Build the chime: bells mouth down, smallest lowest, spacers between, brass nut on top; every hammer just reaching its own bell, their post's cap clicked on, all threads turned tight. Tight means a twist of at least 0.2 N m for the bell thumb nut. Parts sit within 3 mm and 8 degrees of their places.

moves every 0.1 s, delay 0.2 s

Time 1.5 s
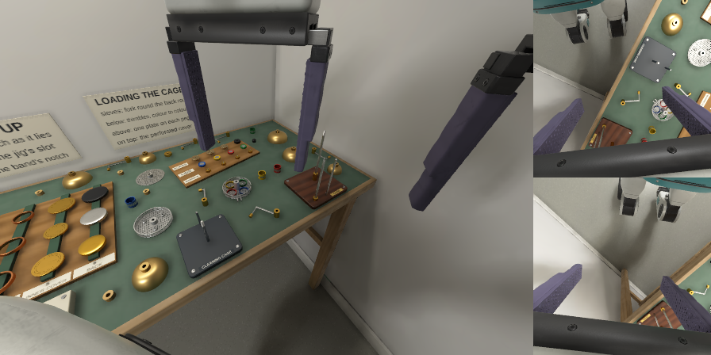C540 R558541280500600500407500536128e606487223 L495538306500600500407500537128e422484295

hold
R500498500 L500498500
R500492500e500492500 L500492500e500492500
R500485500e500484500 L500485500e500484500
R500479500e500479500 L500479500e500479500
R500474500e499478500 L500474500e501478499
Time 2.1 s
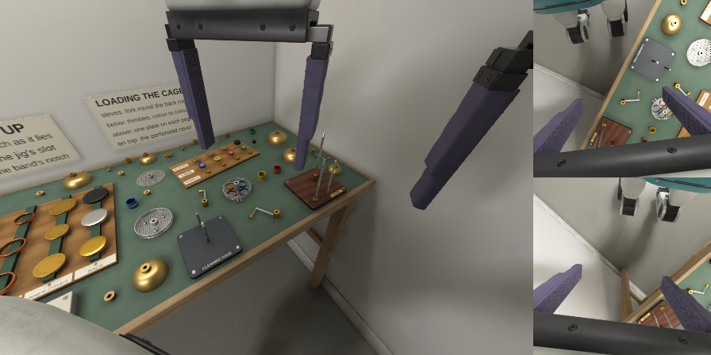C540 R558540280500600500407500536128e606488223 L495537305500600500407500537128e422485295

R500474500e499478500 L500474500e501478499
R500478500e500479500 L500478500e500479500
R500480500e500479500 L500480500e500479500
R500481500e500480500 L500481500e500480500
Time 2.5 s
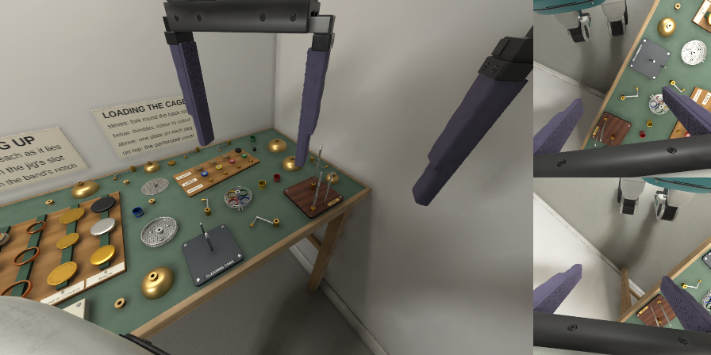C540 R558539280500600500407500536128e606487223 L495536306500600500407500537128e422485295

R500481500e500480500 L500480500e500481500
R500481500e500481500 L500481500e500481500
R500482500e501481500 L500482500e500481500
R500483500e501481500 L500483500e499481501
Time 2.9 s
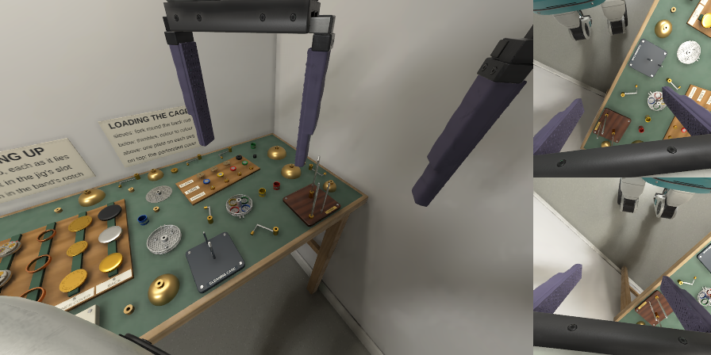C540 R558539280500600500407500536128e606487223 L495536306500600500407500537128e422485295

R500487500e502482500 L500487500e499482502
R500494500 L500494500e499490501
hold
hold
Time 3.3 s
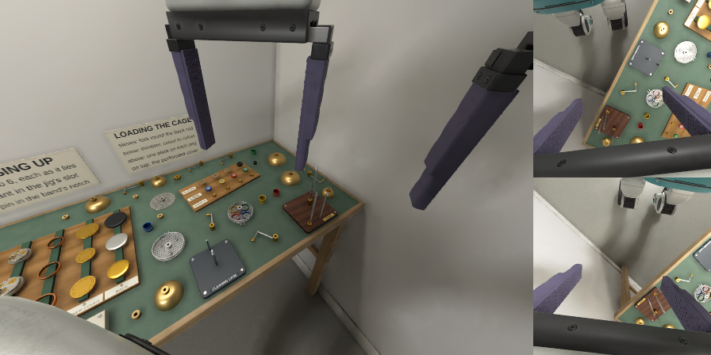C540 R558541280500600500407500536128e606487223 L495538306500600500407500537128e422484295

hold
hold
R498510516498503501460
R497521532497506501460
R495529544496509502460
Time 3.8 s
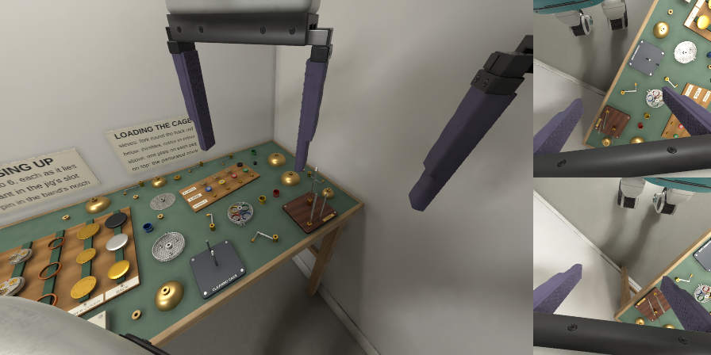C540 R558541280500600500407500536128e606487223 L495538306500600500407500537128e422484295

R493533549495510503500e482510542
R488536548495511503460
R482538546496511503460
R476539542496512503460
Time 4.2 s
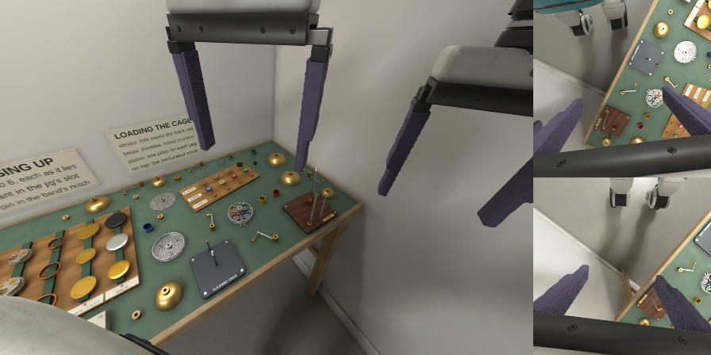C540 R556552297496600493412500548096e600490239 L495538306500600500407500537128e422484295

R470540538496512503460
R464540533496512504460e469525536
R460540529496512505466e469526531
R455538523497512505500
